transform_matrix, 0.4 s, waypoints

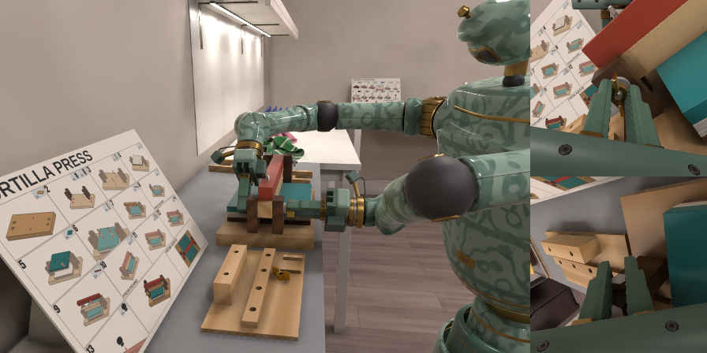R 652 -119 86, 20 61 -77, -24 -73 -64, 14. L 544 -86 87, 95 -31 1, -18 -57 -80, 15. Base. Camera 743 675 397, -17 -94 -29, -98 18 -1
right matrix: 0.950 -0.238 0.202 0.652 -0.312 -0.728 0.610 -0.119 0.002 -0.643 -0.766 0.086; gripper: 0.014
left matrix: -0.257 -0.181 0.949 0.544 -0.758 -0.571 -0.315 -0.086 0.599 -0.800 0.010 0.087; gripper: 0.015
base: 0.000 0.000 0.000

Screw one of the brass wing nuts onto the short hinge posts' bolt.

right matrix: 0.950 -0.237 0.203 0.652 -0.312 -0.730 0.608 -0.119 0.005 -0.641 -0.768 0.086; gripper: 0.000
left matrix: -0.309 -0.036 0.950 0.543 -0.941 -0.135 -0.311 -0.086 0.140 -0.990 0.008 0.086; gripper: 0.000
